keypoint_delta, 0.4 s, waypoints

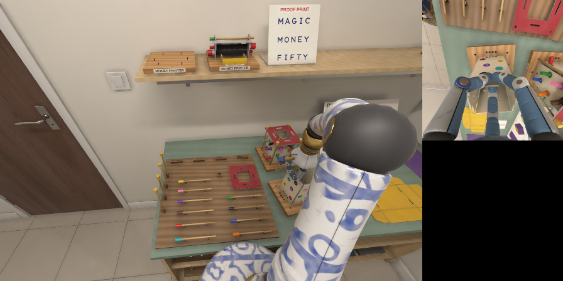R 332 593 431, 0 100 1, 31 -1 95, 1, tips 0 -8 146, 7 3 146, -9 5 147. Base. Head -2 43. Camera 1564, 0 68 73, 100 0 0

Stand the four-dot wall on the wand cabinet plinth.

R499501500498500492503500508t500495500i504502500m497502500 B500500500
